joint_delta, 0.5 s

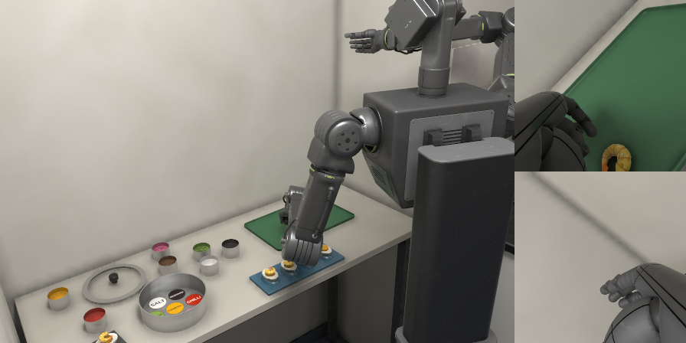R joints 129 37 -98 125 -136 62 10, 503 16 655, 51 86 -2, 83 -50 -25, 81, tips 13 -10 103, 18 89 104, 3 90 105, -11 90 102, -24 88 86. L joints -2 18 -14 100 4 -58 30, 474 214 29, 1 -9 -100, -99 -15 0, 25, tips 13 -13 90, 13 -65 91, 5 -36 62, -8 -34 56, -18 -33 50. Torso joints 901. Base. Camera -883 573 871, 90 -16 -40, -20 -98 -6

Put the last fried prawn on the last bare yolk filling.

R500500500499501500499500 L489427514503328446754501t500500500i500500500m500500500l500500500 B500500500
